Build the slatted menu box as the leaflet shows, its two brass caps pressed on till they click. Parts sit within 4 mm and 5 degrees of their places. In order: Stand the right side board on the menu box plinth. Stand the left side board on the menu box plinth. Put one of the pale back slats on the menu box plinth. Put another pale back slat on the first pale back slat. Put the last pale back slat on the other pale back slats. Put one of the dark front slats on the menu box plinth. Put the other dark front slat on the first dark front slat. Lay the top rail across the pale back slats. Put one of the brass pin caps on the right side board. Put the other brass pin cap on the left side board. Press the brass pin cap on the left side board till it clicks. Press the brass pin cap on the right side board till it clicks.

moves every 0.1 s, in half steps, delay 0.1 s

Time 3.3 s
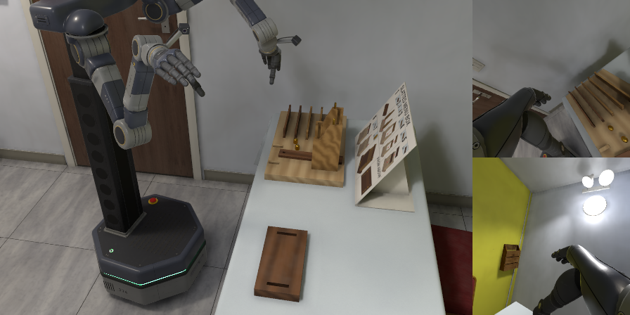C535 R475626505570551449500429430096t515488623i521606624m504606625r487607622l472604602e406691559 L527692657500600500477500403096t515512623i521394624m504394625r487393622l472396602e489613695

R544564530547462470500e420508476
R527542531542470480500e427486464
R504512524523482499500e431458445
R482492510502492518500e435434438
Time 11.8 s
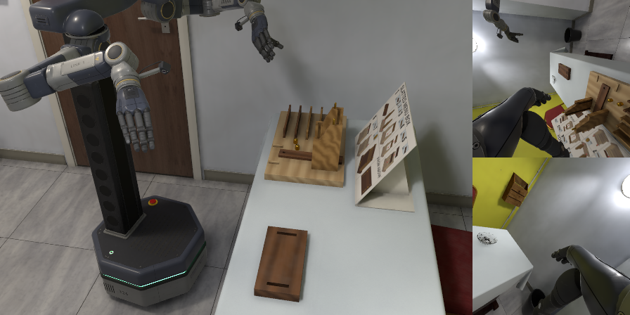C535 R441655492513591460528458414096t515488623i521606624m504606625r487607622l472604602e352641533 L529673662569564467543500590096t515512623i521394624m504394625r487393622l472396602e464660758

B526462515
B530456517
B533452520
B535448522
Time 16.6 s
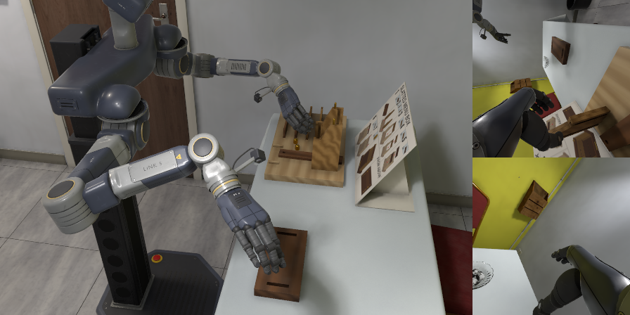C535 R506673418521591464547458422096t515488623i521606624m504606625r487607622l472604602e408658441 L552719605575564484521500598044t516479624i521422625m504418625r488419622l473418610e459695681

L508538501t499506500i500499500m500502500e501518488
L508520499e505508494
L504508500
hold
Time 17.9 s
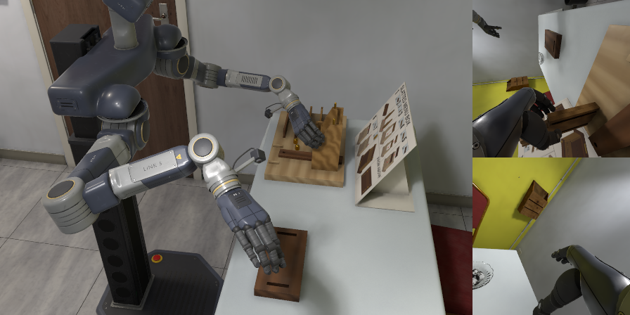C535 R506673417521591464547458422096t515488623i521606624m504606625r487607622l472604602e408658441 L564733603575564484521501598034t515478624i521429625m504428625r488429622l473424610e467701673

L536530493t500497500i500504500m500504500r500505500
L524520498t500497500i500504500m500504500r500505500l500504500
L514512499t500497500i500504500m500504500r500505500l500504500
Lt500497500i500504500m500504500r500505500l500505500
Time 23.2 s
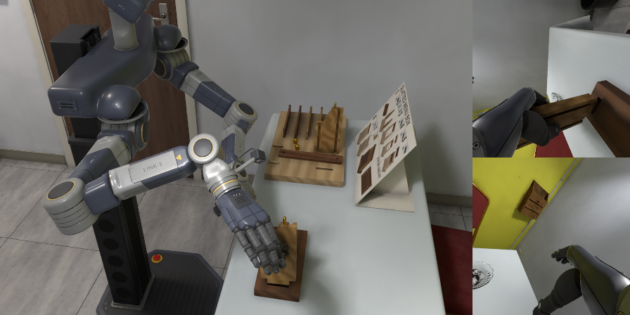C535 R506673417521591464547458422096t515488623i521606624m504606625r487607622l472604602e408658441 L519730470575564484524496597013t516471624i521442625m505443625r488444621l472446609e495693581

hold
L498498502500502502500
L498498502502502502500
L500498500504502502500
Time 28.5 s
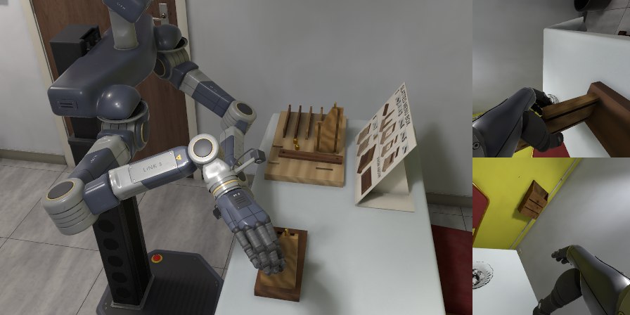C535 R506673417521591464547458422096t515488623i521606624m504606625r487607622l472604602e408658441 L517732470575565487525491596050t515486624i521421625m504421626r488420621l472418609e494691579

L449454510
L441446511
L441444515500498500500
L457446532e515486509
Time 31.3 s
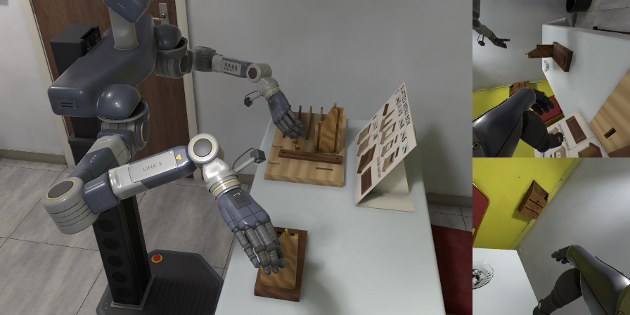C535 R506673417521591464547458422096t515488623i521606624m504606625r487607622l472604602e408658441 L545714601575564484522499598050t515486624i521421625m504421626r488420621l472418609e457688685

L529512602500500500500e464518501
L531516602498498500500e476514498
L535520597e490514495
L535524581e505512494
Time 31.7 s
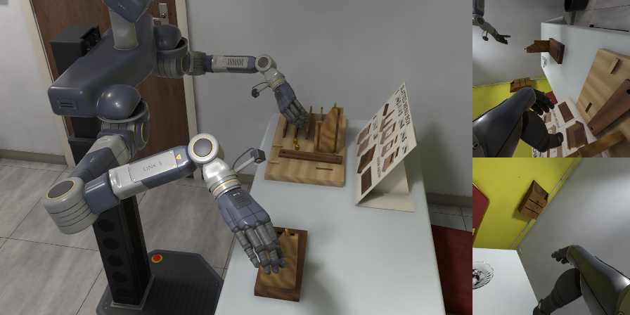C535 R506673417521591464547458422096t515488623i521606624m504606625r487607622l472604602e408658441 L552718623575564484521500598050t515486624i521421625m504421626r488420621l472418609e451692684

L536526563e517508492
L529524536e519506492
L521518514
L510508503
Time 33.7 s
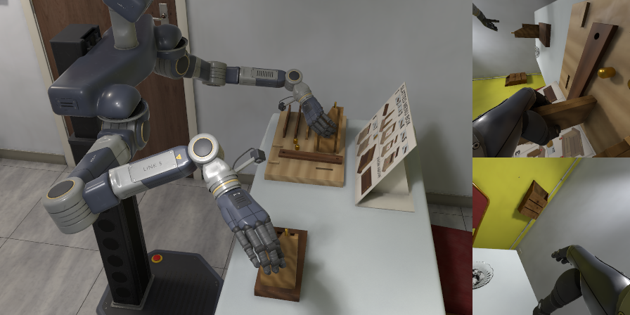C535 R506673417521591464547458422096t515488623i521606624m504606625r487607622l472604602e407658441 L576738628575565484520501598016t515471625i521439626m504441627r488439621l472438609e471697674

Li500505500r500505500l500505500
Lr500505500l500505500
Lt501489498i499503499m500505499r500506500l500505500
Lt502482496i499505498m500506499
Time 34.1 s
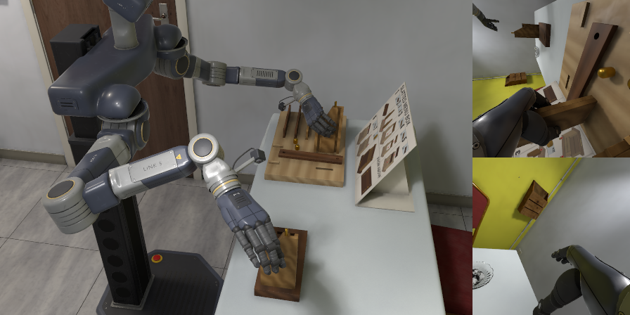C535 R506673417521591464547458422096t515488623i521606624m504606625r487607622l472604602e408658441 L576738628575564484520501598015t515473625i521443626m504442625r488444622l472445609e471697674

Lt502478493i499507497m500506498r500502499
Lr500504498l501502500
hold
Lt502480494m501505498r500503499
Ll501501499
L498498498
hold
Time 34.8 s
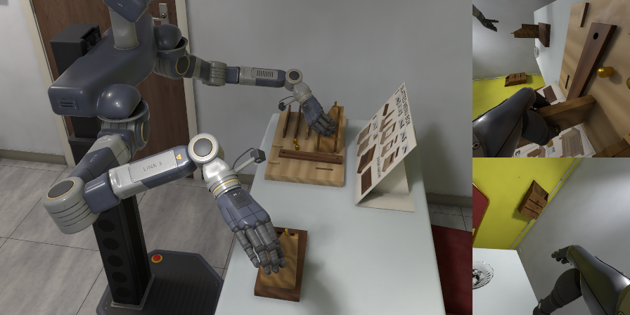C535 R506673418521591464547458422096t515488623i521606624m504606625r487607622l472604602e408658441 L576738628575564484521500598013t515471625i520443625m504444625r487444622l472445609e471697674

hold
L498500498
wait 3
L500488500
L498474500
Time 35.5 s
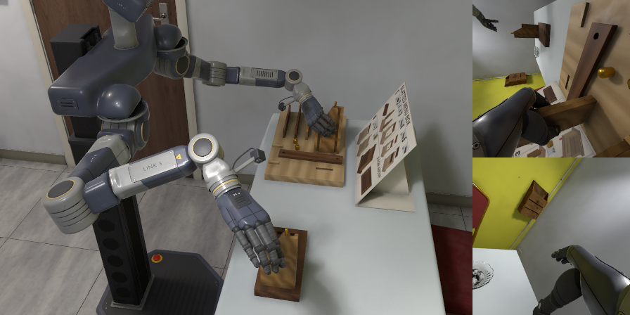C535 R506673418521591464547458422096t515488623i521606624m504606625r487607622l472604602e408658441 L576738628575565484521500598013t515471625i520443625m504444625r487444622l472445609e471697674

L498454498t501480494i500506498r501504498l499501500e503478514
L495438492e504470518
L485432469500500500500e500470518
L473436446t499481494i500509496m500506497r500502499l501501500e497472516
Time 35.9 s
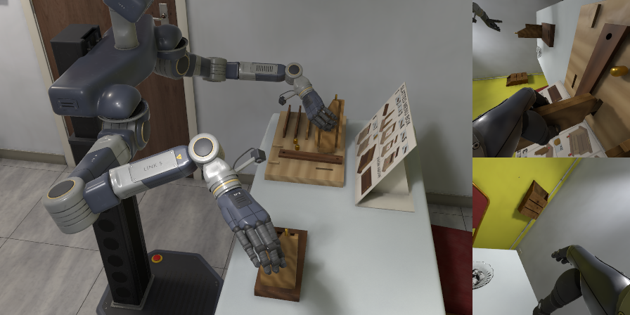C535 R506673418521591464547458422096t515488623i521606624m504606625r487607622l472604602e407658441 L576727626575565484521500598013t517470625i521441626m504443626r488445621l471446609e471692677

L465450425e499478512
L462464411500502498500e505480508
L460478405e512480503
L458484405
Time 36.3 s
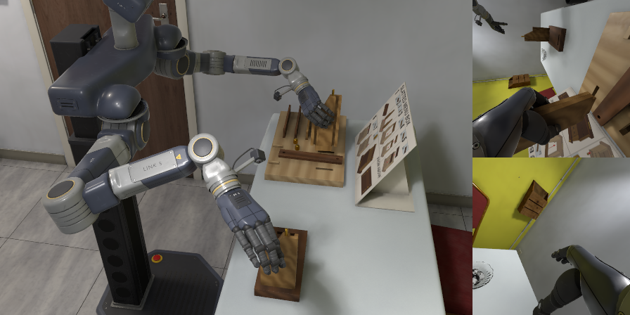C535 R506673417521591464547458422096t515488623i521606624m504606625r487607622l472604602e408658441 L568718609575564484521500598012t517470625i521442625m504444625r487445621l472447609e472686680

L455488404502502500500
L455490404e537468491
L457492403t497482494i499509497r501502499e545464486
L457496403
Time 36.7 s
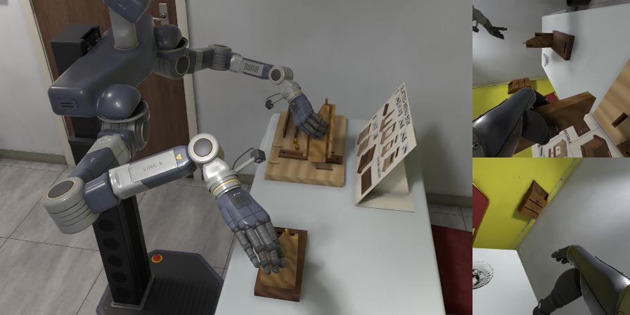C535 R506673417521591464547458422096t515488623i521606624m504606625r487607622l472604602e408658441 L559716588575565484522498598012t517470625i521442625m504444625r487445621l472447609e479680678

L457498403
L455500404500502500500
L455500404
L457502403
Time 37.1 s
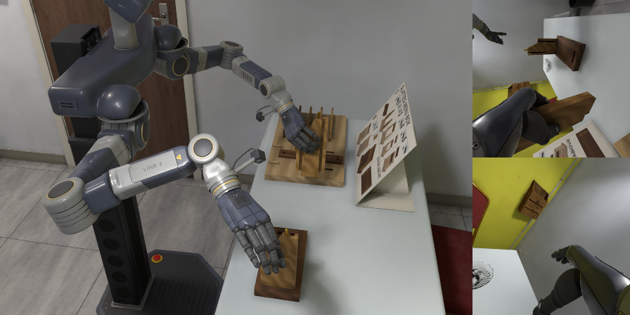C535 R506673417521591464547458422096t515488623i521606624m504606625r487607622l472604602e408658441 L550716566575565484523498597012t516470625i521441625m504443625r488445621l472447609e490681668

L457504403502500498500
L457506403
L458510405
L458514407500502500500
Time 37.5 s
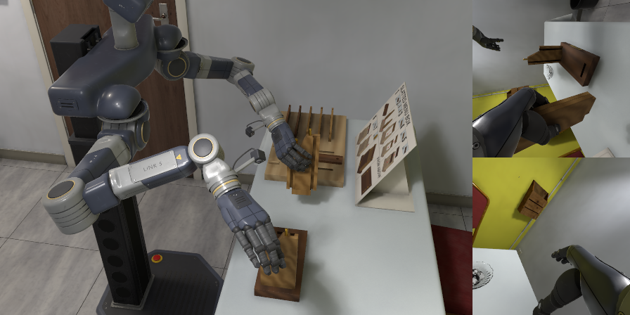C535 R506673417521591464547458422096t515488623i521606624m504606625r487607622l472604602e408658441 L541717544575564484523497597012t516470625i521441625m504443625r488445621l472447609e498692651

L458518407
L460526411t496482494m501507497r500502499
L466534427e508524427
L473540448
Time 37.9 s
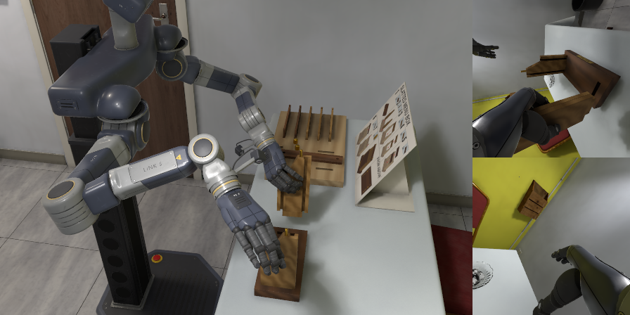C535 R506673417521591464547458422096t515488623i521606624m504606625r487607622l472604602e408658441 L532723524575565484524497597012t516470625i521441625m504443625r488445621l472447609e501698632

L485534471500502498500
L493524491
L496512500
hold
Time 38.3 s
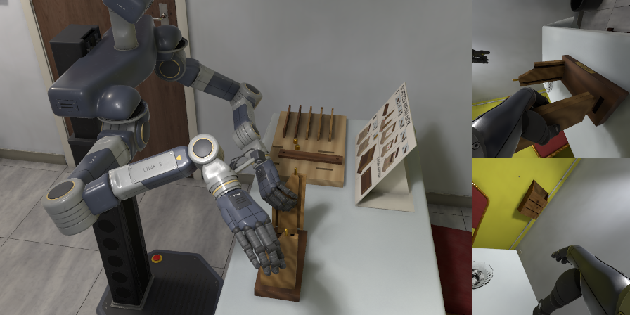C535 R506673417521591464547458422096t515488623i521606624m504606625r487607622l472604602e408658441 L529729518575564484524496597012t516470625i521441625m504443625r488445621l472447609e500701629

hold
hold
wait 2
L500496504
hold
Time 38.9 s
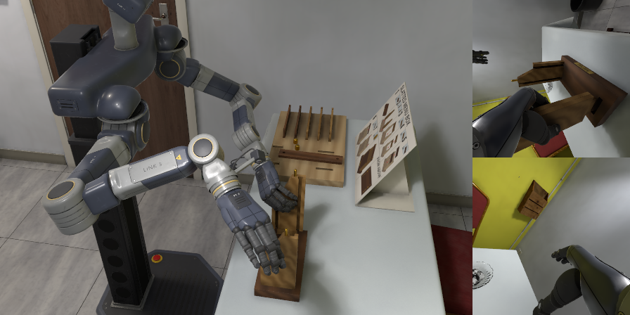C535 R506673417521591464547458422096t515488623i521606624m504606625r487607622l472604602e408658441 L530730518575564484524496597012t516470625i521441625m504443625r488445621l472447609e500701629

L498498504
Lt495482494i500508497
hold
hold
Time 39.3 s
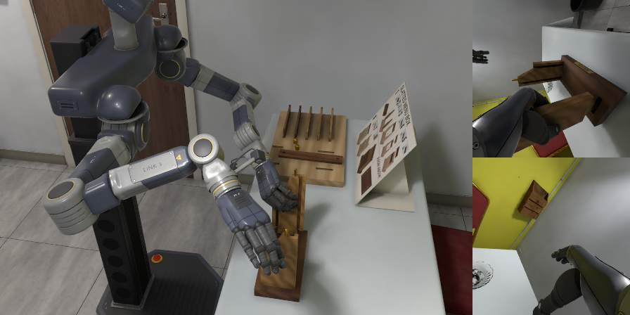C535 R506673417521591464547458422096t515488623i521606624m504606625r487607622l472604602e408658441 L530730519575564484524496597012t515470625i521441625m504443625r488445621l472447609e500701629

L498498502502500500500
L496498502504502500500
L496498502506502499500
L494498503508504499500
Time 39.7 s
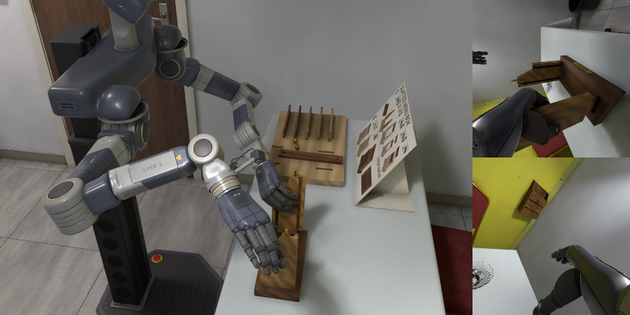C535 R506673417521591464547458422096t515488623i521606624m504606625r487607622l472604602e408658441 L529730519575564485525494597012t515470625i521441625m504443625r488445621l472446609e501700628

L496498502508504499500
L496498502
L496502500502500498500
L496506502
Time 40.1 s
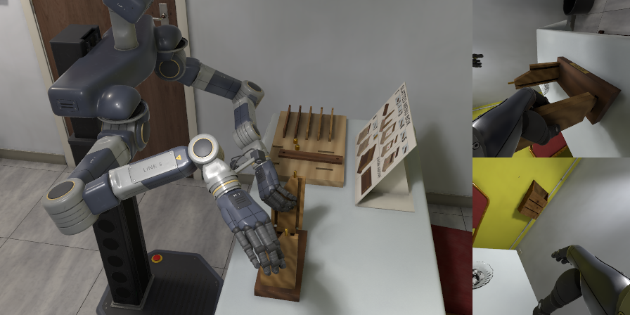C535 R506673417521591464547458422096t515488623i521606624m504606625r487607622l472604602e408658441 L529730519575564486527489596012t515470625i521441625m504443625r488445621l472446609e502698627

L498504502
hold
hold
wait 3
L496498502i500508498m500508496
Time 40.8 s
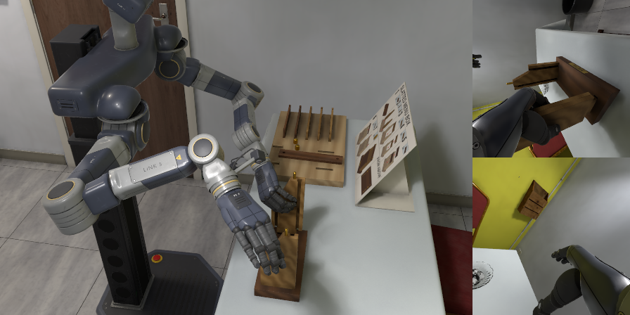C535 R506673417521591464547458422096t515488623i521606624m504606625r487607622l472604602e408658441 L529731519575564486527489596012t515470625i521441625m504443625r488445621l472446609e502699627

hold
hold
hold
L498500500
L498502500498500500500
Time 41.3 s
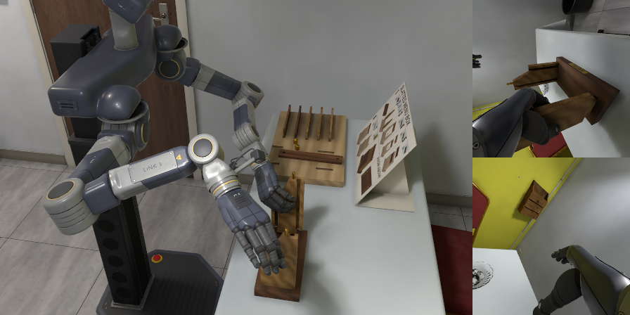C535 R506673417521591464547458422096t515488623i521606624m504606625r487607622l472604602e408658441 L529731519575564486527489596012t515470625i521442626m503443625r488445621l472446609e502699627

L498502502
L500504502
L498506502
L498506502
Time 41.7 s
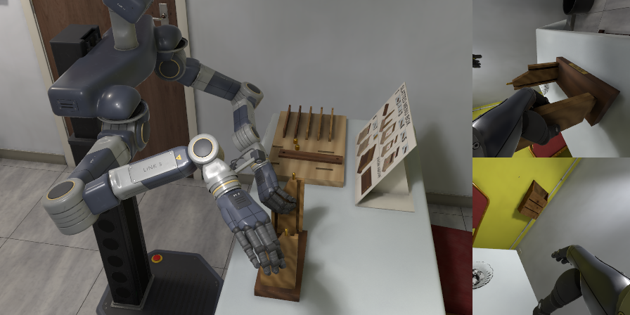C535 R506673417521591464547458422096t515488623i521606624m504606625r487607622l472604602e408658441 L529732518575564486527490596012t515470625i521442626m503443625r488445621l472446609e501700627

hold
hold
hold
L498508502500500502500
L498516502
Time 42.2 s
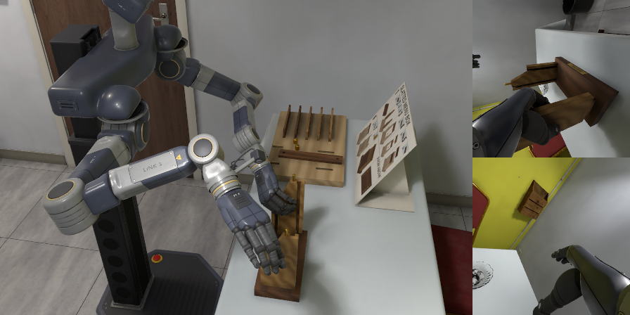C535 R506673417521591464547458422096t515488623i521606624m504606625r487607622l472604602e408658441 L529733518575564486527490596012t515470625i521442626m503443625r488445621l472446609e501700627

L498518504
L498516504498500502500
L498510502
hold
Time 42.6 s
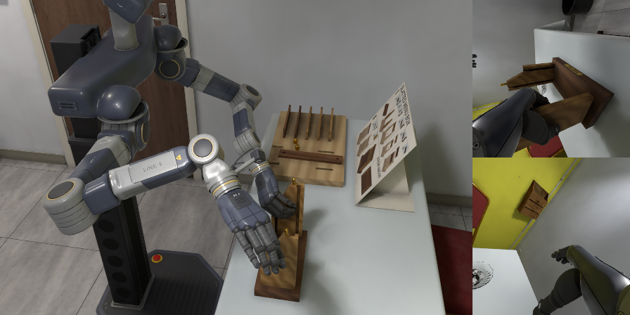C535 R506673417521591464547458422096t515488623i521606624m504606625r487607622l472604602e408658441 L529737519574566485527491596012t515470625i521441626m503443625r488445621l472446609e499702628

hold
Lt496487496i500506498m501506497r500501500
Lt499496499i500502499m500502499
Lt500501500i500499500m500499500r500499500l500499500
Lt500502500i500498500m500498500r500498500l500497500
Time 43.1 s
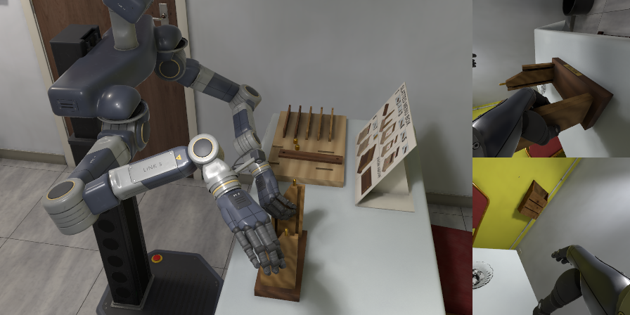C535 R506673417521591464547458422096t515488623i521606624m504606625r487607622l472604602e408658441 L529737519574566485527491596015t515472625i522441626m503443625r487444622l472446609e499702628

Lt500503500i500497500m500497500r500496500l500496500
Lt500504500i500496500m500496500r500495500l500495500
Lt500509500i500488500m500486500r500487500l500483500
Lt500514500i500482500m500481500r500483500l500476500
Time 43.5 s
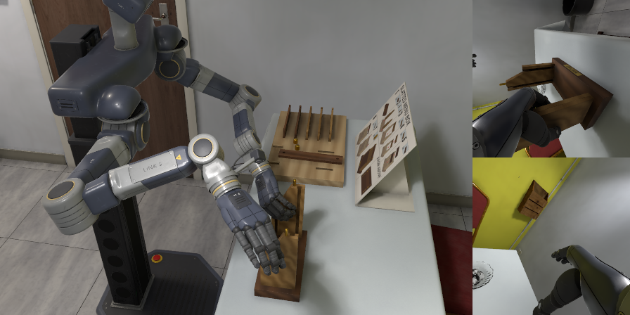C535 R506673417521591464547458422096t515488623i521606624m504606625r487607622l472604602e408658441 L529737519574566485527491596026t515477625i522435626m503436625r487437622l472438610e499702628

Lt500509500
Li499493500m501492500r500489500
hold
Lr500497500
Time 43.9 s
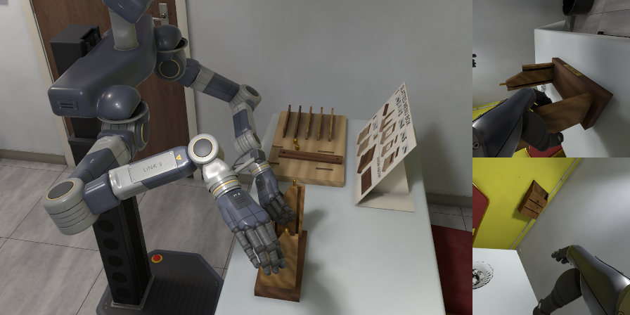C535 R506673417521591464547458422096t515488623i521606624m504606625r487607622l472604602e408658441 L529737519574566485527491596050t515486625i521421626m504421625r487421622l473419609e500702628

hold
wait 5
L492492505
L482484506
L466472507
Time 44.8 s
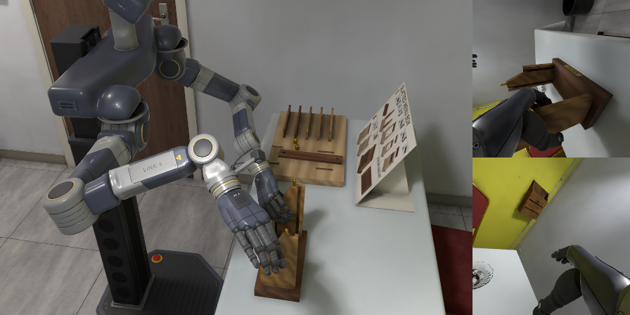C535 R506673417521591464547458422096t515488623i521606624m504606625r487607622l472604602e408658441 L527736519574566485527491596050t515486625i521421626m504421625r487420622l473419609e499702628

L455460510
L449454512
L451456510
L462468507
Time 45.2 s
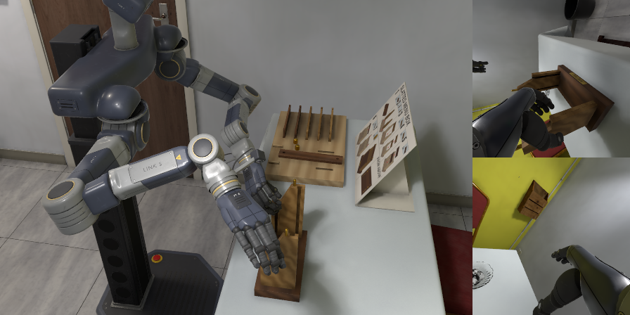C535 R506673417521591464547458422096t515488623i521606624m504606625r487607622l472604602e408658441 L517727521574566485527491596050t515486625i521421626m504421625r487420622l473419609e499702628

L476480506
L488490505
hold
hold
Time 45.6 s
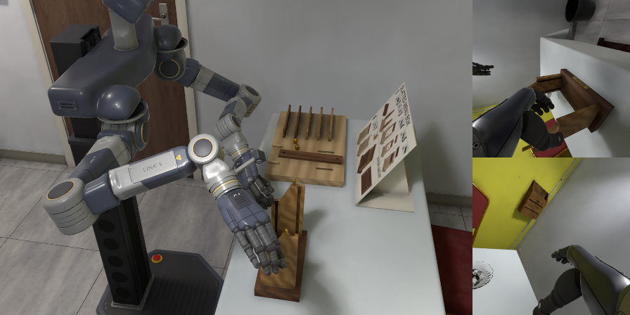C535 R506673417521591464547458422096t515488623i521606624m504606625r487607622l472604602e408658441 L514724522574566485527491596050t515486625i521421626m504421625r487420622l473419609e500702628

hold
Lt500503500i501496500m500498500r500501500
Lt500511501i501487501m500492501r500515494l501506500
Lt500519500i502482501m501482501r501533477l503525492
Lt500522498i502479498m502478500r502536458l506540473
Lm502482499r503521456l505533456
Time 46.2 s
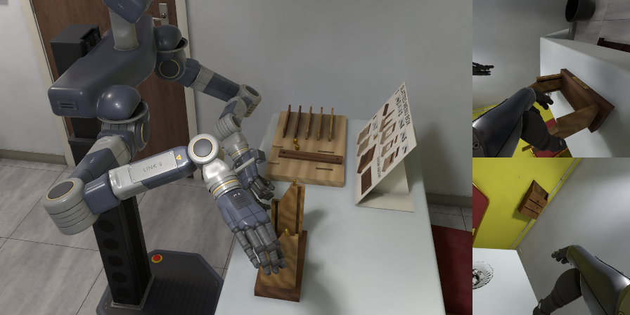C535 R506673417521591464547458422096t515488623i521606624m504606625r487607622l472604602e408658441 L514724522574566485527491596087t515504625i523401626m505404627r489454597l476446600e500702628

Lt500508498r502507472l503514461
Lr500501490l501502481
Lr500500498
L498496502t500497501i501503500m500504500r500500496l500500497
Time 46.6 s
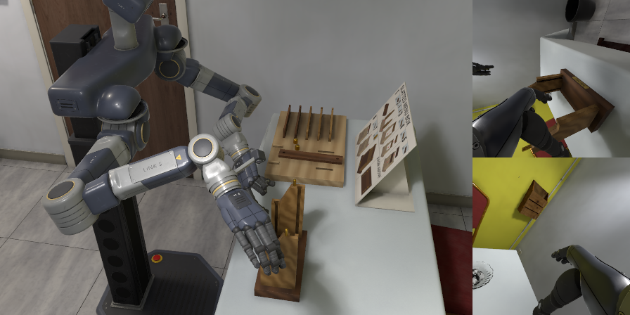C535 R506673417521591464547458422096t515488623i521606624m504606625r487607622l472604602e408658441 L514724522574566485527491596096t515512623i523396625m506394626r490460570l479461563e500702628

L498488504t500489501i501511500m500512499e508488499
L501478510500498500500t500489501i500510500m500511500r500500497
L507468530496492504500t500488500i500507499m500512500
L515460553495484506500t500489500i500508499m500512500
